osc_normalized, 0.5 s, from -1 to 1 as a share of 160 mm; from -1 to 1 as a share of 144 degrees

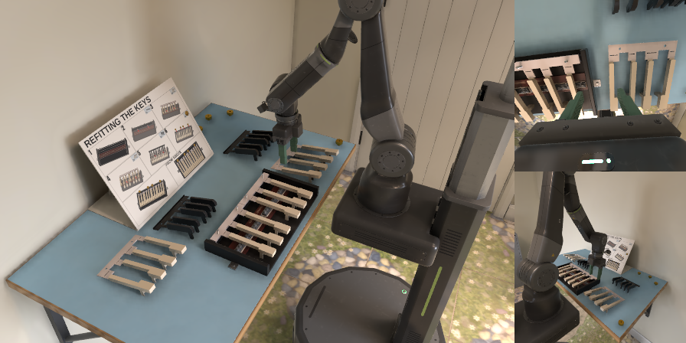R 370 -6 108, -11 1 -99, -3 -100 -1, 63. Base. Camera -75 1109 1004, 35 -70 -63, -89 -45 1

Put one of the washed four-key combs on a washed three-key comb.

[0.033, -0.599, -0.180, 0.002, 0.033, -0.009, -0.30, 0.000, 0.000, 0.000]
